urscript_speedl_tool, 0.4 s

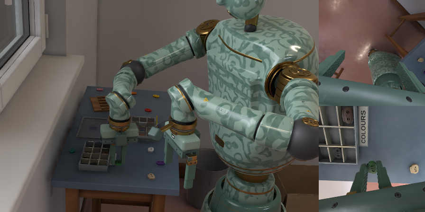R -73 822 1329, 0 100 0, 97 0 26, 20. L 98 678 1061, 0 100 1, -39 0 92, 110. Base. Camera 868, 3 42 91, 100 -7 0

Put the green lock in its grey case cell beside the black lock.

speedl(in_tool([0.062, -0.090, 0.016, -0.01, -0.01, 0.56]), a=5) # right
rq_move(255) # right
speedl(in_tool([0.000, 0.000, 0.000, 0.00, 0.00, 0.00]), a=5) # left
rq_move(0) # left
set_base([0.000, 0.000, 0.000])
